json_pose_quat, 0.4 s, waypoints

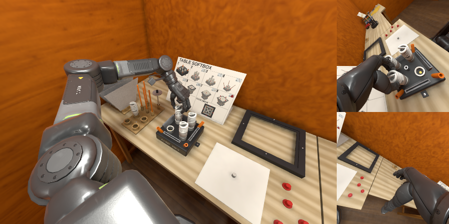R 391 -257 1212, 0 0 -100, 100 0 0, 96, tips 15 -12 123, 21 106 124, 4 106 125, -13 107 122, -28 104 102. L 431 386 952, -1 1 -100, -18 98 2, 34, tips 15 -22 124, 24 -70 125, 6 -72 125, -10 -43 56, -22 -42 51. Base. Head 46 42. Camera 64 61 1398, 49 53 -69, 72 -69 -2
{"right": {"position": [0.391, -0.257, 1.212], "rotation": [0.002, -0.708, -0.707, 0.000], "gripper": 0.096, "thumb": [0.015, -0.012, 0.123], "index": [0.021, 0.106, 0.124], "middle": [0.004, 0.106, 0.125], "ring": [-0.013, 0.107, 0.122], "little": [-0.028, 0.104, 0.102]}, "left": {"position": [0.431, 0.386, 0.952], "rotation": [0.004, 0.090, -0.996, -0.008], "gripper": 0.034, "thumb": [0.015, -0.022, 0.124], "index": [0.024, -0.070, 0.125], "middle": [0.006, -0.072, 0.125], "ring": [-0.010, -0.043, 0.056], "little": [-0.022, -0.042, 0.051]}, "base": [0.000, 0.000, 0.000], "head": [0.810, 0.740]}

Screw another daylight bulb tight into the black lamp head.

{"right": {"position": [0.392, -0.256, 1.212]}, "left": {"position": [0.432, 0.387, 0.949], "rotation": [0.001, -0.383, -0.924, -0.010], "gripper": 0.019, "thumb": [0.015, -0.039, 0.120], "index": [0.023, -0.062, 0.123], "middle": [0.006, -0.062, 0.122], "little": [-0.021, -0.041, 0.052]}}
